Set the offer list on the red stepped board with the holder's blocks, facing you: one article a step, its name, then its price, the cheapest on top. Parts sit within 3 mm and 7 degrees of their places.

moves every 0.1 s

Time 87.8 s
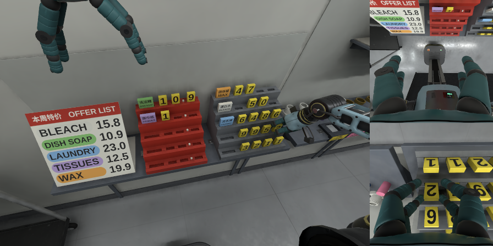C549 R605637361492592538402500480035t519474631i519525631m481522631r481478631e623561268 L466534315500600500598500521111t519566631i519434631m481434631r481566631e425496253 E489549

R500472495
R499462490
R492457482
R481459477
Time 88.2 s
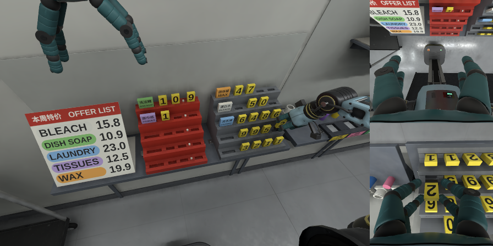C549 R605627358493592538402500480035t519474631i519525631m481522631r481478631e624554265 L466534315500600500598500521111t519566631i519434631m481434631r481566631e425496252 E489549

R462466480
R445474486
R433480493
R427483497
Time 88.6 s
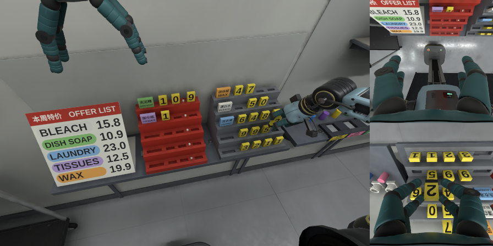C549 R590618354493592538402501480035t519474631i519525631m481522631r481479631e625551264 L466534316500600500598500521111t519566631i519434631m481434631r481566631e425496253 E489549

R425484498
R424484498e484542534
R424484498
R424484498
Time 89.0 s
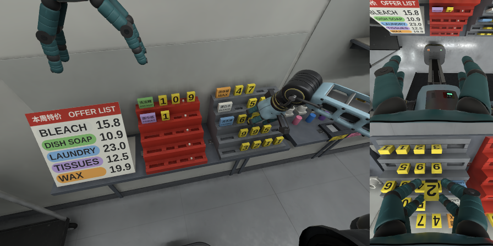C549 R567614353493592538402500480035t519474631i519525631m481522631r481479631e620564274 L467534315500600500598500521111t519566631i519434631m481434631r481566631e425496253 E489549

R424484499
R424484499
R424484498
R424484498
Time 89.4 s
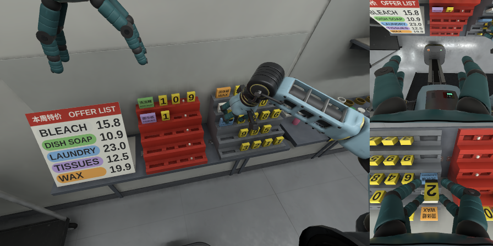C549 R543609353493592538402500480035t519474631i519525631m481522631r481479631e607576289 L467535315500600500598500521111t519566631i519434631m481434631r481566631e425496252 E489549

R424484498
R424484498
R424485498
R425486499
